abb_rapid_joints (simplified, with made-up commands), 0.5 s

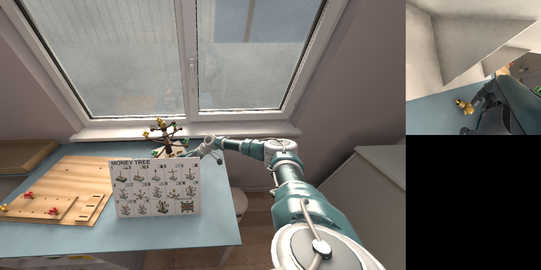R joints 60 51 -84 69 132 -49 -120, 588 -216 966, 40 15 -90, -19 98 8, 24, tips 15 20 125, 15 74 125, 6 43 74, -10 40 66, -21 39 59. Torso joints 885. Base. Head -30 40. Camera 128 -48 1616, 66 -38 -64, -50 -87 0
MoveAbsJ [59.9,51.5,-84.5,69.1,131.8,-48.6,-119.7], v10, fine, tool0;
g_MoveTo 23.7;
Set_thumb [14.9,19.9,124.5];
Set_index [15.1,73.8,125.1];
Set_middle [5.9,43.4,74.4];
Set_ring [-9.7,40.3,66.3];
Set_little [-21.2,39.0,59.3];
Set_torso [884.9];
Set_base [0.0,0.0,0.0];
Set_head [-30.0,39.9];

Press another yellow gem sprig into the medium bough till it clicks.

MoveAbsJ [61.0,41.9,-86.1,62.6,130.4,-46.2,-118.2], v150, fine, tool0;
g_MoveTo 23.6;
Set_thumb [15.0,19.4,124.5];
Set_index [14.6,74.2,125.0];
Set_middle [5.8,43.3,74.5];
Set_ring [-9.7,40.3,66.5];
Set_little [-21.0,39.0,59.3];
Set_base [0.0,-0.1,0.0];
